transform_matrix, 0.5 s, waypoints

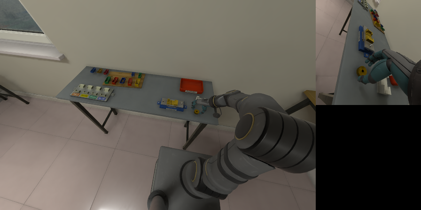R 409 -1 35, 0 0 -100, 56 83 0, 42, tips 13 12 105, 20 67 106, 5 67 106. Base. Camera 12 172 576, 58 11 -81, 19 -98 0
matrix: -0.830 0.557 -0.003 0.409 0.557 0.830 0.001 -0.001 0.003 -0.001 -1.000 0.035; gripper: 0.042; thumb: 0.013 0.012 0.105; index: 0.020 0.067 0.106; middle: 0.005 0.067 0.106
base: 0.000 0.000 0.000

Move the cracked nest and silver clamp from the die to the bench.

matrix: -0.963 0.271 0.000 0.426 0.271 0.963 -0.003 0.084 0.000 -0.003 -1.000 0.083; gripper: 0.078; thumb: 0.013 -0.006 0.104; index: 0.020 0.084 0.105; middle: 0.005 0.085 0.105
